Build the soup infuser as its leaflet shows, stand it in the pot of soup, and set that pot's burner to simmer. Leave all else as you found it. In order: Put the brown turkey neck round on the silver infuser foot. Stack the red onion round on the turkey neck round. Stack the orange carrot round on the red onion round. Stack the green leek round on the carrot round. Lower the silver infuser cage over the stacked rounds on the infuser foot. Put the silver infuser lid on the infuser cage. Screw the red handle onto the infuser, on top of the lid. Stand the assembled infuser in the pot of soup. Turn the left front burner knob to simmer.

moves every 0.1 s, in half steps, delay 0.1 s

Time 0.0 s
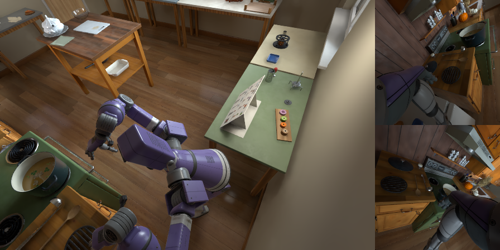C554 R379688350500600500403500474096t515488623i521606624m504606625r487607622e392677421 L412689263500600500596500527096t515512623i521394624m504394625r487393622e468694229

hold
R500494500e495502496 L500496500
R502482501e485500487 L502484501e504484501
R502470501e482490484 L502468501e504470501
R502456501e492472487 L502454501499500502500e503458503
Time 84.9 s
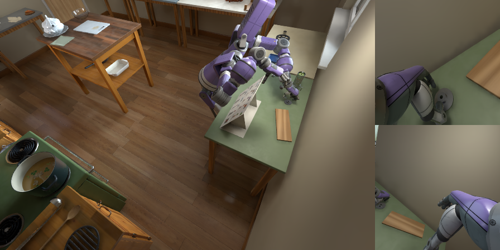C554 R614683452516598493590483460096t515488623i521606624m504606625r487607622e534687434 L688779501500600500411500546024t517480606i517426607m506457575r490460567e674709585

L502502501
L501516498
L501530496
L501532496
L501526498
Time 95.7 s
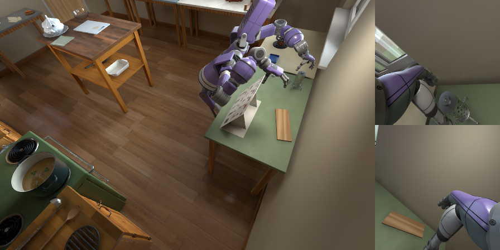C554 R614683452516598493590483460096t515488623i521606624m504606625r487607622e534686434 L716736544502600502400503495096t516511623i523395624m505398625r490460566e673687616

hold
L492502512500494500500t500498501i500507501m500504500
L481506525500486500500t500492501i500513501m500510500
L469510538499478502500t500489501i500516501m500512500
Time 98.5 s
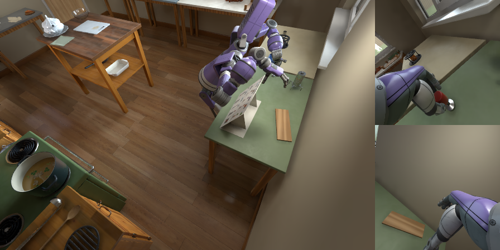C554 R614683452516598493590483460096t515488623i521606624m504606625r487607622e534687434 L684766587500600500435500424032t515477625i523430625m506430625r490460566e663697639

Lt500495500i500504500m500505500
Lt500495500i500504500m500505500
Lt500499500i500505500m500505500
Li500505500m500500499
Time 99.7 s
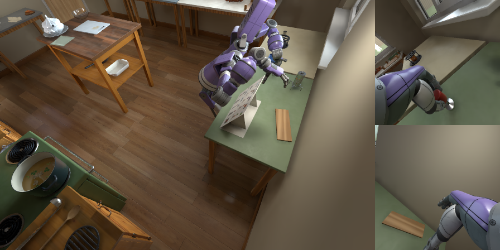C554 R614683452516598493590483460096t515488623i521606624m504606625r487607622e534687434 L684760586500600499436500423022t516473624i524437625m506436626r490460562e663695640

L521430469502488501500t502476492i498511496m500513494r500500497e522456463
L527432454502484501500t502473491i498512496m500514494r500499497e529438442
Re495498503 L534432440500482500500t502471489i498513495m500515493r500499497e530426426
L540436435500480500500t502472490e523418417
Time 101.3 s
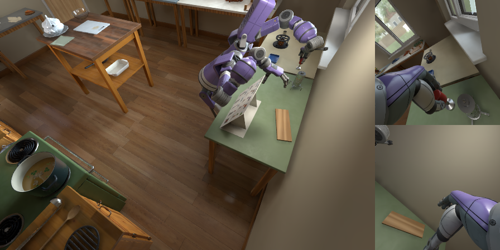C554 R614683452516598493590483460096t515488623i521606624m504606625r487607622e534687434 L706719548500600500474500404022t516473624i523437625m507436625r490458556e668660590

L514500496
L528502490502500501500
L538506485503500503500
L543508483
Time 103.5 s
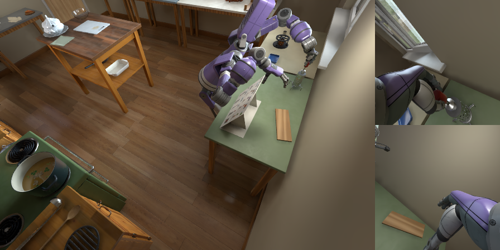C554 R614683452516598493590483460096t515488623i521606624m504606625r487607622e534687434 L717724544500600503405501467021t516473624i524438625m507436625r490457556e668662608

L499506502502606501500
L501506504500604500500
L501506504500600500500e486536569
L501506504500596500500
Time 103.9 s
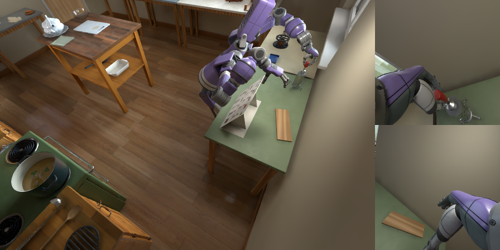C554 R614683452516598493590483460096t515488623i521606624m504606625r487607622e534687434 L717724544502600503409501542021t517473624i525437625m507436625r490457556e666670625

L501506503500592500500
L501506503498588499500
L501506503500588500500e518560497
L503506505500594500500
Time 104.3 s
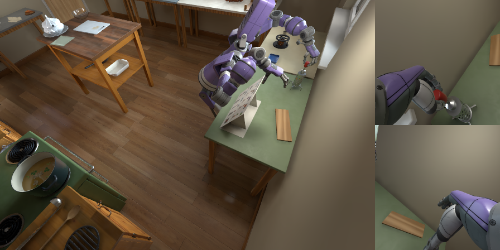C554 R614683452516598493590483460096t515488623i521606624m504606625r487607622e534687434 L716724544503600501455501589021t517473624i525437625m507436625r490457556e668680629

L503506505499598502500
L503508503499602502500
L504508501500606500500
L502508501500604500500
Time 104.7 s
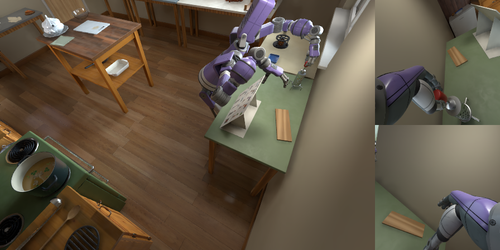C554 R614683452516598493590483460096t515488623i521606624m504606625r487607622e534687434 L716724544503600499526501597021t517473624i525437625m507436625r490457556e674687615

L502508501500596500500e522494375
L502508501502576501500t499473490m499516492e510488384
L503506503502552501500e500492410
L501506503502526501500
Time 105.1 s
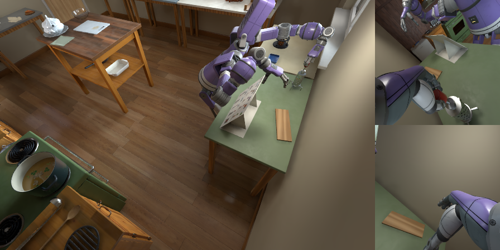C554 R614683452516598493590483460096t515488623i521606624m504606625r487607622e534687434 L716724544501600497578501563021t517472624i525437625m507436625r490457556e676685592

hold
hold
hold
Lt500484496i498507498m499511496
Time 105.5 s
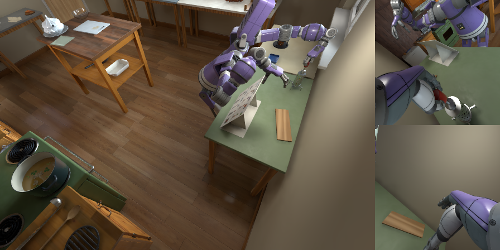C554 R614683452516598493590483460096t515488623i521606624m504606625r487607622e534687434 L716724544501600497582501557022t516473624i524437625m507435625r490457556e676685590

Lt500497500i500501500m500502500
Lt500501500i500499500m500499500
Lt500501500i500499500m500499500
Lt500502500i500498500m500499500
Lt500502500i500498500m500498500
Lt500507500i500493500m500493500r500501503
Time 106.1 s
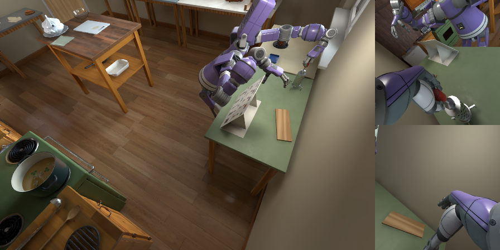C554 R614683452516598493590483460096t515488623i521606624m504606625r487607622e534687434 L716725545501600497582501557027t516475625i525433625m507432626r490457556e676685590

Lt500507500i499490500m500490500r500502506
Lt499506500i499492500m499493500r500503507
L500500500i499497500m499498500r500501506
Lr500500504
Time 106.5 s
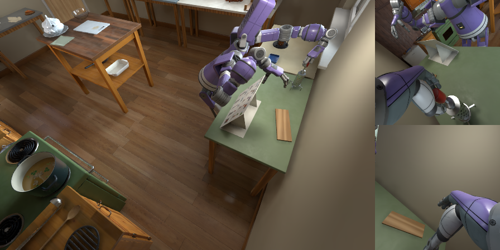C554 R614683452516598493590483460096t515488623i521606624m504606625r487607622e534687434 L717725545501600497582501557043t515482625i524424625m507423626r490460562e676685590

Lr500500503
L500500500500494500500
L500500500500474500500
L500500500500450500500t500499500
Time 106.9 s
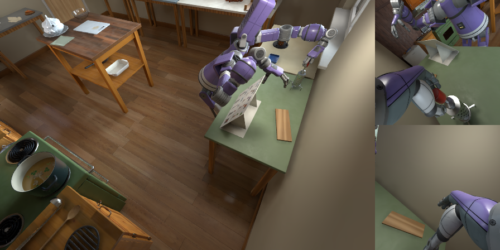C554 R614683452516598493590483460096t515488623i521606624m504606625r487607622e534687434 L717725544501600498580501561043t515482625i524425625m506424626r490460566e676685594

L499498502500422500500
L500496500500406500500e479498622
L498494499498400499500
L498496499497400501500e467478595
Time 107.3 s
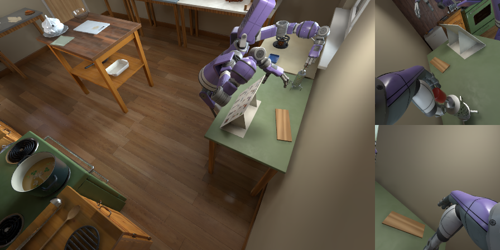C554 R614683452516598493590483460096t515488623i521606624m504606625r487607622e534687434 L717725545502600500531499595042t515482625i524425625m506424626r490460566e672685618

L498498499497404501500
L498500499497404501500
L499500497498408499500
L499498497498408499500
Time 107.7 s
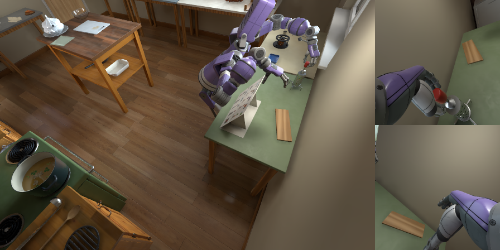C554 R614683452516598493590483460096t515488623i521606624m504606625r487607622e534687434 L716725545502600501460500592042t515482625i524425625m506424626r490460566e667679629

L498498499497408501500e494464494
L501500498497408501500
L501500498499404502500
L501500498500400500500e514466437
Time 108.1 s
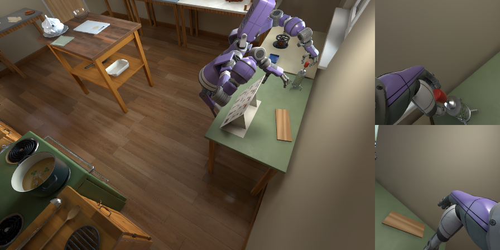C554 R614683452516598493590483460096t515488623i521606624m504606625r487607622e534687434 L716725544500600501411500546042t515482625i524425625m506424626r490460566e667672625

L501500498500398500500
L501498498500398500500e516474413
L500500500500398500500
L500502500500398500500e512492405
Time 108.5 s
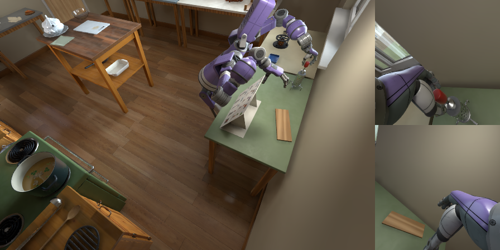C554 R614683452516598493590483460096t515488623i521606624m504606625r487607622e534687434 L716724544500600500404500473042t515482625i524425625m506424626r490460566e670667607

L498502499499416502500
L498500499501438503500
L498502499502464501500
L498502499500488500500
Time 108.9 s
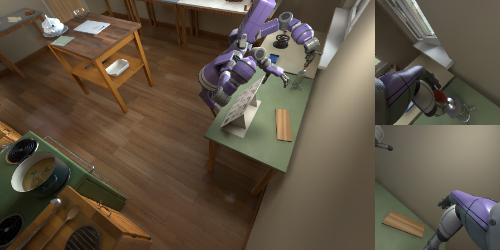C554 R614683452516598493590483460096t515488623i521606624m504606625r487607622e534687434 L716724544500600500433500426042t515482625i524425625m506424626r490460566e671667595

hold
hold
Lt500498500i500502500m500502500
Lt500495500i500505500m500505500
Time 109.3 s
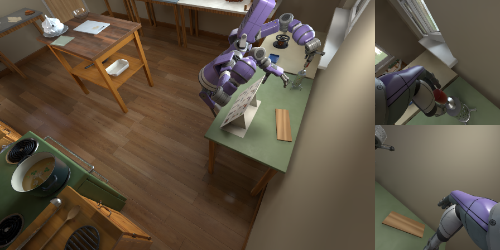C554 R614683452516598493590483460096t515488623i521606624m504606625r487607622e534687434 L716724544500600500435500424041t515481625i524425625m506425626r490460566e672667594

Lt500495500i500505500m500505500
Lt500495500i500505500m500506500
Lt500495500i500505500m500506500
Lt500495500i500505500m500506500
